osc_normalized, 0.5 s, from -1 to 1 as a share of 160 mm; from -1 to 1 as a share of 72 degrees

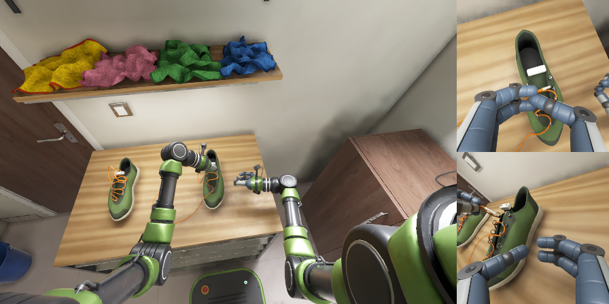R 547 -122 977, 64 59 -50, 42 -81 -42, 11, tips 0 -15 129, 12 14 130, -12 13 131. L 591 18 1030, 37 -17 -91, -42 -91 0, 0, tips 0 3 128, 12 -2 130, -12 -1 130. Base. Camera 107 -12 1785, 59 -9 -80, -15 -99 0

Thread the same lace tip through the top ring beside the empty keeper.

[0.000, 0.000, 0.000, 0.000, 0.000, 0.000, 0.82, 0.000, 0.000, 0.000, 0.000, 0.000, 0.000, 0.000, 0.000, 0.000, 0.000, 0.000, 0.000, 0.000, 0.000, 0.000, 1.00, 0.000, 0.000, 0.000, 0.000, 0.000, 0.000, 0.000, 0.000, 0.000, 0.000, 0.000, 0.000]
